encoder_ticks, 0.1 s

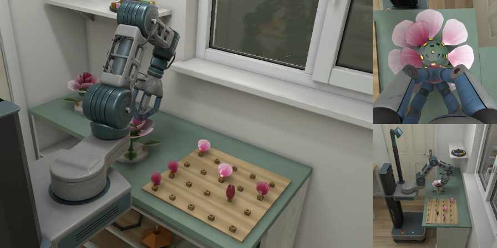R joints -16 4 29 102 -30 68 -4, 492 186 149, -40 11 -91, 70 68 -22, 4, tips 0 -9 157, 10 0 157, 0 13 157, -14 0 157. Torso joints 578. Base. Camera -416 -664 771, 73 51 -47, 59 -81 4
1869,2099,2377,3210,1707,2824,2000,4,0,-9,157,10,0,157,0,13,157,-14,0,157,578,0,0,2048

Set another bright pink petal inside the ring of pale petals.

1869,2099,2377,3210,1708,2824,2000,5,0,-11,157,12,0,157,0,15,157,-16,0,157,578,0,0,2048
